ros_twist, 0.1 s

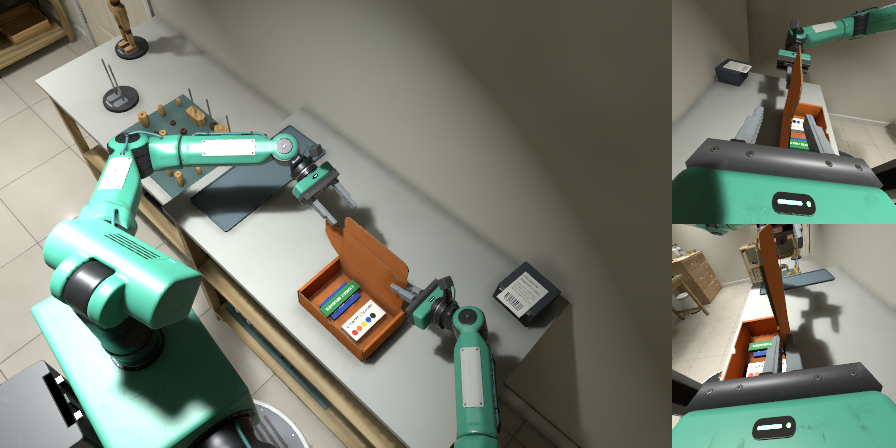R 595 -34 168, -13 93 -34, 99 14 -1, 7. L 591 176 245, 12 -93 -35, -99 -13 0, 60. Base. Camera 88 -427 1380, 35 43 -83, 79 -62 0

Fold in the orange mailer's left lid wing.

right_twist: {linear: {x: 0.004, y: -0.001, z: -0.003}, angular: {x: 0.00, y: 0.00, z: 0.00}}
right_gripper: {position: 0.000}
left_twist: {linear: {x: 0.098, y: 0.074, z: -0.168}, angular: {x: 0.00, y: 0.00, z: 0.00}}
left_gripper: {position: 0.060}
cmd_vel: {linear: {x: 0.000, y: 0.000}, angular: {z: 0.00}}
